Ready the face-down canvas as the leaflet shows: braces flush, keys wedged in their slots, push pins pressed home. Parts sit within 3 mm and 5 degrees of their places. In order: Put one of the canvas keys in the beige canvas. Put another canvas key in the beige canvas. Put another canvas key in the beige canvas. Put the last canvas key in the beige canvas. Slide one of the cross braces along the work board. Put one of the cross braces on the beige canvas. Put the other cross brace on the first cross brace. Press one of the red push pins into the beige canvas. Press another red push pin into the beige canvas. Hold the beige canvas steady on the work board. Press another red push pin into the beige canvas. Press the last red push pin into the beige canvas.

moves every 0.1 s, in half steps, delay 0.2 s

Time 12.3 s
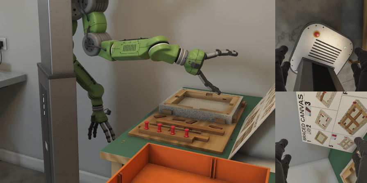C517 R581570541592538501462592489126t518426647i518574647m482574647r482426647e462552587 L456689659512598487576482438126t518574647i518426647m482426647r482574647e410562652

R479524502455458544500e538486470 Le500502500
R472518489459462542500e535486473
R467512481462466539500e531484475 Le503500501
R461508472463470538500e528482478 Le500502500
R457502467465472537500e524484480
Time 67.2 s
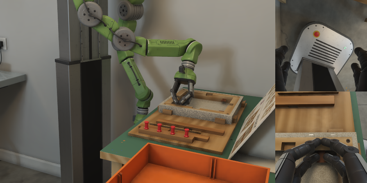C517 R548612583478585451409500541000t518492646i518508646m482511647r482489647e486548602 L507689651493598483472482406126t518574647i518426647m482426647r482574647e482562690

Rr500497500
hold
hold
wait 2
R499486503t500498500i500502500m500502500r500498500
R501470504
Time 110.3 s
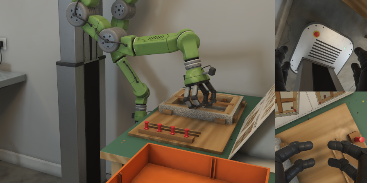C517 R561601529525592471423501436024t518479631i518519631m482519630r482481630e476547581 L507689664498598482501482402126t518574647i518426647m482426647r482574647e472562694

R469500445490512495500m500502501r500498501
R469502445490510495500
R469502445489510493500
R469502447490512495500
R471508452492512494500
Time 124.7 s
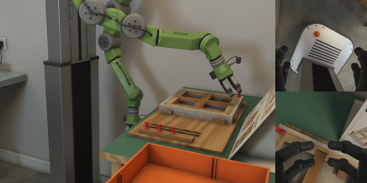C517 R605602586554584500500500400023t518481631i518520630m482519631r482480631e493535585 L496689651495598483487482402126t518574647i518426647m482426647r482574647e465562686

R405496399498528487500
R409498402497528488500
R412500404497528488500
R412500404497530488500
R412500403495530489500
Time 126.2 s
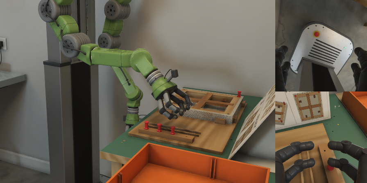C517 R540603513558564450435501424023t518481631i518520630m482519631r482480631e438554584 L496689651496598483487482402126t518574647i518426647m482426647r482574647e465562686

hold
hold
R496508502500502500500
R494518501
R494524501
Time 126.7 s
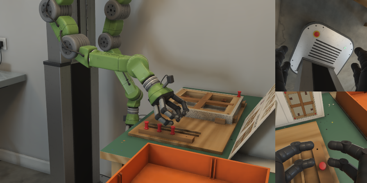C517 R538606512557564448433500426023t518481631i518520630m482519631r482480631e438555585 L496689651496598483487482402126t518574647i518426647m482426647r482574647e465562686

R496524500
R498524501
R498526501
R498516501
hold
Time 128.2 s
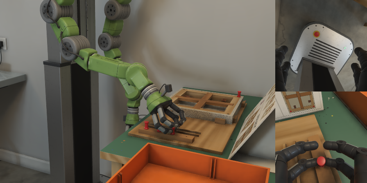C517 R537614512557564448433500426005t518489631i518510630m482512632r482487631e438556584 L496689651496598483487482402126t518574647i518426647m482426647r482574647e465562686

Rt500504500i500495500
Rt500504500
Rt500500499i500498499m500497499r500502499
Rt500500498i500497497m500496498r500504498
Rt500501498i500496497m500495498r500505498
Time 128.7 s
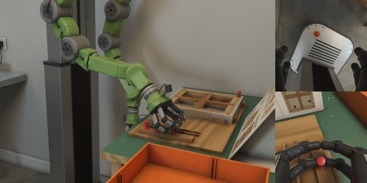C517 R537614512557564448433500426000t518493631i518506631m482513631r482487631e438556584 L496689651496598483487482402126t518574647i518426647m482426647r482574647e465562686

hold
Ri500497499r500504499
hold
R500496500
R500482500
R501464502
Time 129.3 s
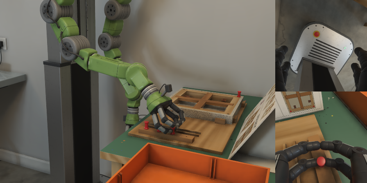C517 R537614512557564448433500426000t518492630i518505630m482512631r482488631e438556584 L496689651496598483487482402126t518574647i518426647m482426647r482574647e465562686

R504448505
R512444512500496500500
R538460533500486500500
R566480555500478500500
R582494570500472500500
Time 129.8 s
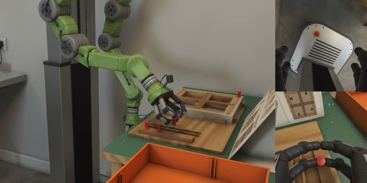C517 R538604513558564449433500425000t518492630i518505630m482512631r482488631e437554585 L496689651496598483487482402126t518574647i518426647m482426647r482574647e465562686

R589498575500470500500
R590500577502468499500
R588498578502468499500
R588498578502468499500
R588500578502468499500
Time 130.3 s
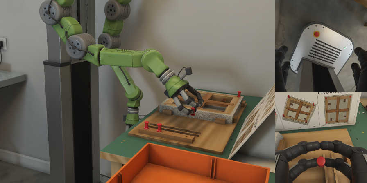C517 R562602533569564465455500410000t518492630i518505630m482512631r482488631e448553581 L496689651496598483487482402126t518574647i518426647m482426647r482574647e465562686

R587500576502468499500
R584502573500470500500
R575506555500476500500
R559512536502484499500
R532510516502492499500
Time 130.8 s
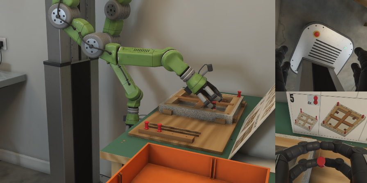C517 R585602553576564485481499402000t518492630i518505630m482512631r482488631e465551579 L496689651496598483487482402126t518574647i518426647m482426647r482574647e465562686

R510504506
Rt500501499i500498498
hold
hold
Ri500498499
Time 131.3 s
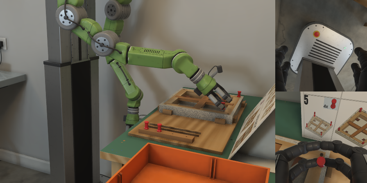C517 R591604556576564489486500401000t518492630i518505630m482512631r482488631e469550579 L496689651496598483487482402126t518574647i518426647m482426647r482574647e465562686

hold
R504500498
R513500498
R519500498
R521502497
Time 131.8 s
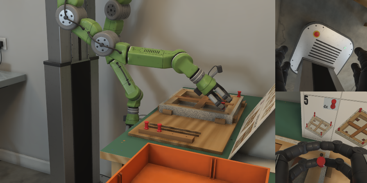C517 R592604556576564489486500401000t518492630i518505630m482512631r482488631e470550579 L496689651496598483487482402126t518574647i518426647m482426647r482574647e465562686

R519502498
R513502498
R506502499
R502504499
R498504501
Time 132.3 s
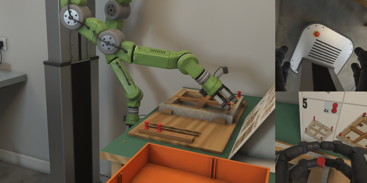C517 R597605556576564489486500401000t518492630i518505630m482512631r482488631e476548577 L496689651496598483487482402126t518574647i518426647m482426647r482574647e465562686

R498508501
R497508499
R497508499
hold
R496506502t500502499i500497499
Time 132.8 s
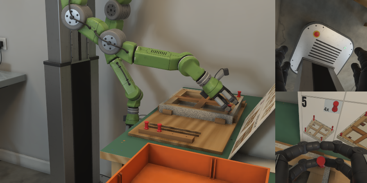C517 R598607555576564489486500401000t518492630i518505630m482512631r482488631e476548577 L496689651496598483487482402126t518574647i518426647m482426647r482574647e465562686

hold
hold
Ri500498499
R497508499
R496514500
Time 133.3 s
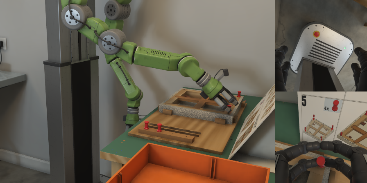C517 R597607556576564489486500401000t518492630i518505630m482512630r482488631e476548577 L496689651496598483487482402126t518574647i518426647m482426647r482574647e465562686

R496520500
R496522500
R496524500
R494530501
R492532502
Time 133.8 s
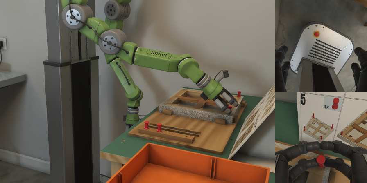C517 R598608555577563489486500401000t518492630i518505630m482511630r482487630e477548577 L496689651496598483487482402126t518574647i518426647m482426647r482574647e465562686

hold
Rt500501500
hold
Rt500501499
hold
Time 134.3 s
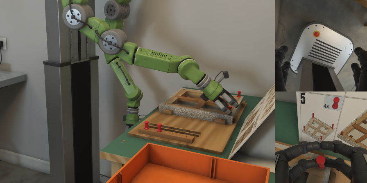C517 R598609555577563489486500401000t518492630i518505630m482512630r482487630e478548577 L496689651496598483487482402126t518574647i518426647m482426647r482574647e465562686

hold
R489534501
R489538501
R489540501
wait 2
R487544502
R487548502
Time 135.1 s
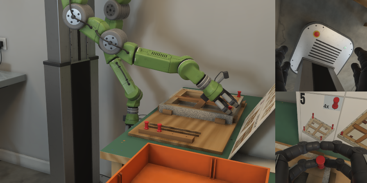C517 R598609555577562489486500401000t518492630i518505630m482512629r482487629e478548577 L496689651496598483487482403126t518574647i518426647m482426647r482574647e465562686

hold
hold
hold
R494518501
R498504501500500500500
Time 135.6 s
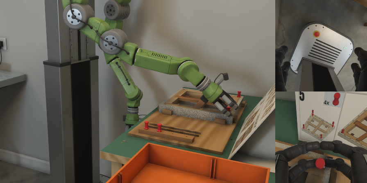C517 R598611555577563489486500401000t518492630i518505630m482512629r482487629e478548577 L496689651496598483487482403126t518574647i518426647m482426647r482574647e465562686

R500500500t500498500i500502499m500499500r500501500
R500498500t500492500i500509500m500504500r500497500
Rt500489502i500513501m500507501r500494501
Rt500491501i500512501m500508501r500493501
Rm500505501
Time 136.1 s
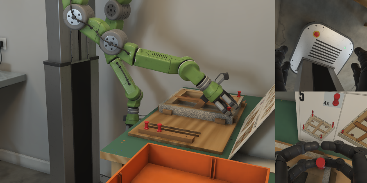C517 R598611555577563489486500401007t518487630i518510630m482513630r482486630e478548577 L496689651496598483487482402126t518574647i518426647m482426647r482574647e465562686

Rm500503500
Rm500502500
Rm500501500r500499500
R498494501
R498470501m500499500
R492444497500502500500
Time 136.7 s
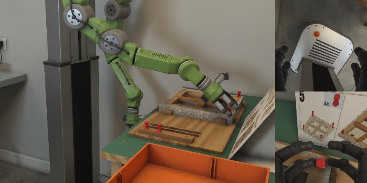C517 R598610555577563489486500401023t518480631i518519631m482520630r482480631e478548577 L496689651496598483487482402126t518574647i518426647m482426647r482574647e465562686

R465446483500508500500r500501500
R435464467500514500500
R409484453500520500500
R391494443500526500500e409526513
R385500440500528500500e408526515
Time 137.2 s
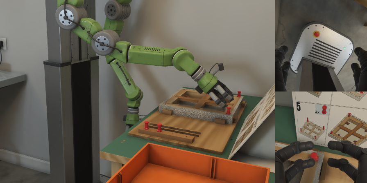C517 R587600549576563482477500403023t518480631i518519631m482519630r482480631e465550579 L496689651496598483487482402126t518574647i518426647m482426647r482574647e465562686

R384500438500528500500
R385500440498528501500
R385502440498530501500
R385502440498530501500
R385502440498528501500
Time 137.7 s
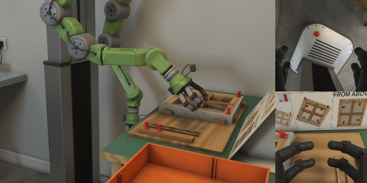C517 R556600533569563464454501411023t518480631i518519631m482519630r482481631e442554583 L496689651496598483487482402126t518574647i518426647m482426647r482574647e465562686

R388504441500528500500
R396508445500526500500
R420522458499520503500
R450536473499514503500
R476528487
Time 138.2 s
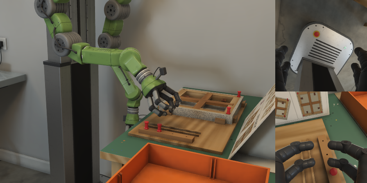C517 R529602519559564451436501424023t518480631i518519631m482519630r482481631e428553591 L496689651496598483487482402126t518574647i518426647m482426647r482574647e465562686

hold
hold
hold
hold
R498508501
R496518502
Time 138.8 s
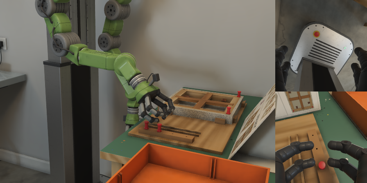C517 R526606517557564449433500426023t518480631i518519631m482519630r482481631e427554591 L496689651496598483487482402126t518574647i518426647m482426647r482574647e465562686

R496524502
R496526502
R498526501499500498500
R500524500
R498516501
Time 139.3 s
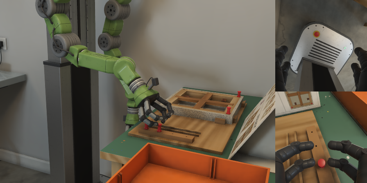C517 R526610517557564449433500426023t518480631i518519631m482519630r482481631e427555591 L496689651496598483487482402126t518574647i518426647m482426647r482574647e465562686

hold
hold
R500500500t500503500i500497500m500497500r500503500
Rt500505500i500495500m500495500r500505500
Ri500495500r500505500
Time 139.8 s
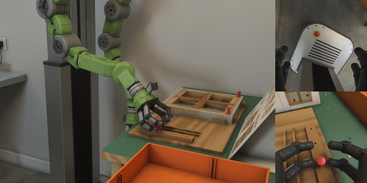C517 R526613517558563448433500426022t518481631i518519631m482519630r482481631e427555591 L496689651496598483487482402126t518574647i518426647m482426647r482574647e465562686

Rt500504500i500495500m500495500r500505500
Rt500503500i500495500m500495500r500505500
Rt500503500i500495500m500495500r500505500
Rt500504500i500495500m500500501r500501500
Rt500504500i500495500m500501500
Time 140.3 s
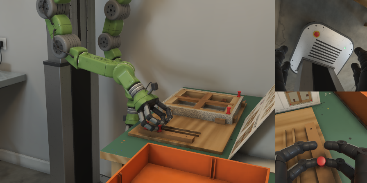C517 R526613517558563448433500426008t518487631i518511631m482512631r482487631e427555591 L496689651496598483487482402126t518574647i518426647m482426647r482574647e465562686

Rt500504499i500495500r500500499
Rt500504499i500495500m500500499
Rt500504500i500497500
Rt500504500
Rt500500498i500497497m500496498r500503498
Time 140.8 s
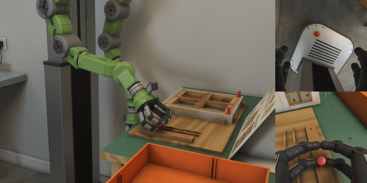C517 R526614517558563448433500426000t518492631i518506631m482514631r482487631e427555591 L496689651496598483487482402126t518574647i518426647m482426647r482574647e465562686

Rt500500498i500496497r500504498
Rt500501498i500495497m500495498r500505498
hold
Rm500496499r500504499
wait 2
R500500500
hold
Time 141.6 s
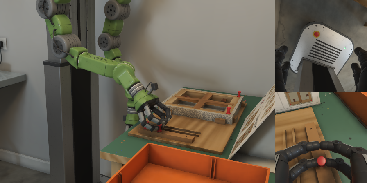C517 R526614517558563448433500426000t518492630i518505630m482512631r482488631e427555591 L496689651496598483487482402126t518574647i518426647m482426647r482574647e465562686

hold
R500500500
hold
R500484500
R500464500t500501499i500497498
R509446505500496500500
R519442513500488500500
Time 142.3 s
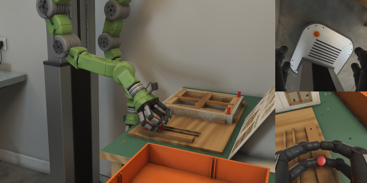C517 R526613517558563448433500426000t518492630i518505630m482512631r482488631e427555591 L496689651496598483487482402126t518574647i518426647m482426647r482574647e465562686

R542456533500466500500
R569480556500442500500
R573496574500428500500
R564500587500424500500
R541500600502422499500
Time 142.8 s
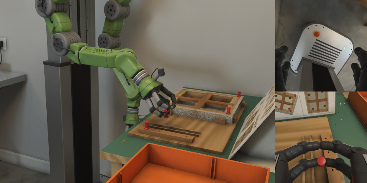C517 R537601527570564467458500409000t518492630i518505630m482512631r482488631e430553589 L496689651496598483487482402126t518574647i518426647m482426647r482574647e465562686

R518498609502420499500
R493498616502420499500
R474498621502422499500
R454500622502426499500
R441502617502430499500
